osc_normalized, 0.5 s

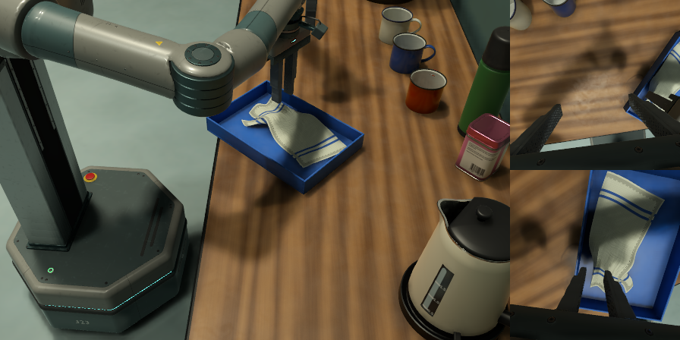R 610 -51 867, 0 0 -100, -61 -79 0, 34. L 665 128 996, 0 0 -100, 0 -100 0, 128. Camera 633 -1077 1624, -6 71 -70, 100 8 0

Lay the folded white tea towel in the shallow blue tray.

[-0.005, -0.010, -0.158, 0.000, 0.000, 0.000, 0.55, 0.000, 0.001, 0.000, 0.000, 0.000, 0.000, -1.00]
